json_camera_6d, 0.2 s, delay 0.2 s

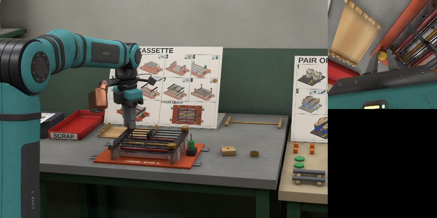R -111 48 1730, 4 96 28, 57 21 -80, 24. Camera 598, -4 -96 -28
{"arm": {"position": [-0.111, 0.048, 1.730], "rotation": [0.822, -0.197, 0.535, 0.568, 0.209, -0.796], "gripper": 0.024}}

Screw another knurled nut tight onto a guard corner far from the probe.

{"arm": {"position": [-0.110, 0.048, 1.730], "rotation": [0.973, -0.106, 0.204, 0.226, 0.264, -0.938], "gripper": 0.000}}
